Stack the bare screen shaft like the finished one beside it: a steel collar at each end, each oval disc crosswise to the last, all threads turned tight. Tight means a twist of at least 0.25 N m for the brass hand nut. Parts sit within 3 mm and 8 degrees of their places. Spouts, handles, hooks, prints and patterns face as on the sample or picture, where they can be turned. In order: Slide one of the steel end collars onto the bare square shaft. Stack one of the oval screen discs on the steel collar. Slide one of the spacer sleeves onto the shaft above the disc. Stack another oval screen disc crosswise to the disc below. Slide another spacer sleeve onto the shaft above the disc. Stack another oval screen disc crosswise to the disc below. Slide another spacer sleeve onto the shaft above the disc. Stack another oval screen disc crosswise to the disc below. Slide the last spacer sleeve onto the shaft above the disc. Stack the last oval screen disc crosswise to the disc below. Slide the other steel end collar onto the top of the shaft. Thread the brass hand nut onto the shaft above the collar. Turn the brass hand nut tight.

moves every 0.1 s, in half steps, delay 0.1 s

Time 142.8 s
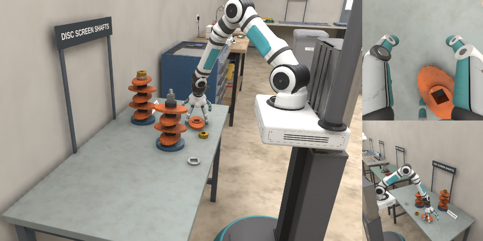C524 R523664646500591542500542409158t500417647i578475647m556577644r443578643l419474647e558521578

Rt500529504i449517498m466453505r534454506l552517499
Rt500531503i452516494m464456501r536456503l549516495
Rt500516501i475508496m468473500r532473501l525508496
Rt500478495i539487498m495521495r507516496l461487497
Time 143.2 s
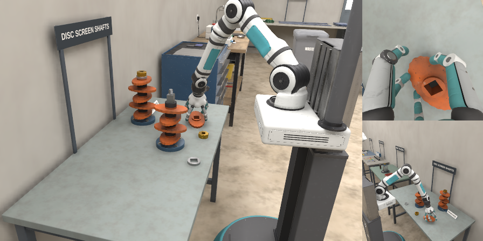C524 R523665646500591542500542409111t500445651i534488648m552541650r447545650l465488649e558521579

Ri551485496m496529494r505524495l449485494
Rt500477495i549485495m498533492r503528494l451485494
Rt500491498i521493496m497522494r503519496l480494496
Rt500496500i503499500m496513497r505511498l498499500
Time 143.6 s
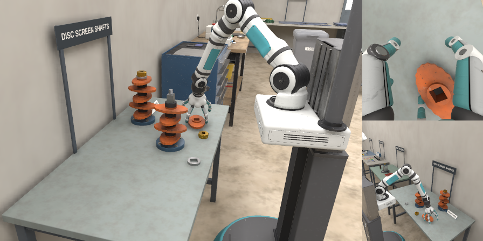C524 R523665646500591542500542409155t500419647i581474646m554570643r446570644l418474645e558521579

Rt500498500i497501501m493506500r507505500l504501502
R503494497i497501501m492500502r508501502
R501474494498506501500m491496505r509497504
R498448491497510505500t500501500m489493505r510495504
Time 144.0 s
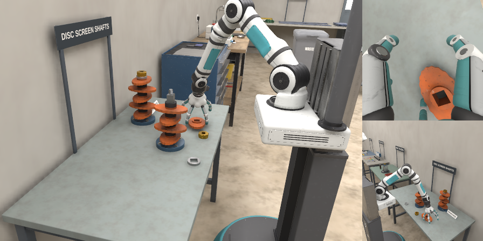C524 R523664646500591542499542409158t500416647i580474646m554580640r446578642l420474647e558521578

R492422478496514508500m489490506r511492505
R488404463495514509500m488489506r512491505
R481398451495514509500m487489506r512490505
R479400445495512509500m486490505r513491504
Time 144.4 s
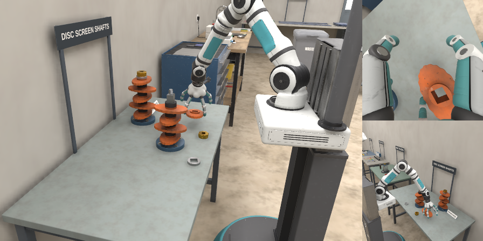C524 R521647640499592540488540409158t500417647i579474646m554573644r447573645l421474647e563511570

R478404444492512506500m485491504r514492504
R476404442491510505500m484492504r515492504
R475404443493510503500r516493503
R475404443493510503500m483494503r517494503
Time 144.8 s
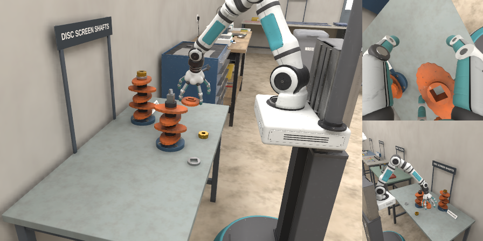C524 R515626628498593536478535409153t500417647i579474646m553567646r447568646l421474647e571500556

R474404442493508501500r517494503
R472406440492508499500m482495503r518495503
R470408437493508498500m481496502
R467414434495506497500r519495502
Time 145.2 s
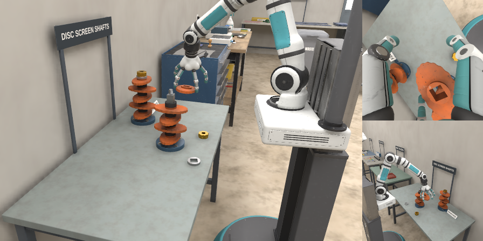C524 R509607615499595532472531409152t500417647i579474646m553566646r448567646l421474647e579494545

R461424426497504493500m480496502r520495502
R456440420500502490500r521495502
R448462413502500490500m479497502
R446480410505496491500r522496503
